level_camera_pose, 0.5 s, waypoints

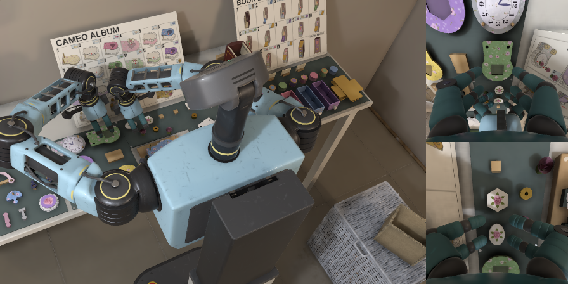R -118 1190 934, 20 97 10, 46 0 -89, 31, tips 19 -23 109, 19 24 109, -19 23 109, -19 -23 109. L -220 1135 873, 19 98 9, -46 0 89, 48, tips 19 32 131, 19 -32 131, -19 -32 131, -19 32 131. Base. Camera 1204, 10 80 59, 99 -12 0
R471798484520597510546500411031t500500500i500500500m500500500r500500500 L445784468519598509454500589048t500500500i500500500m500500500r500500500 B500500500

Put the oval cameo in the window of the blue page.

R471800484520598510547500412029t500503500i500498500m500497500r500503500 L445784468518598509454500589049i500500499
